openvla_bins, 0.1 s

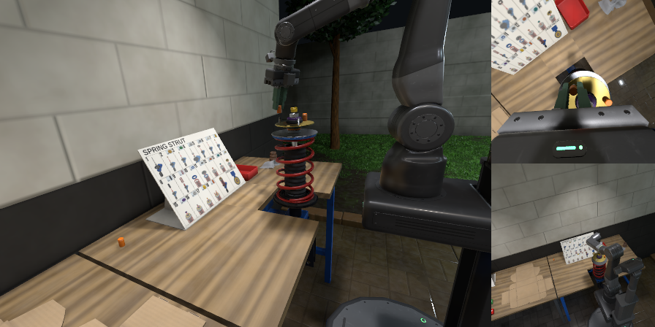R 114 -202 806, -6 86 50, 84 -22 49, 15. Base. Camera 418, -8 -95 -30

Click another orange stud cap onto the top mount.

128 133 129 128 128 128 0 128 128 128
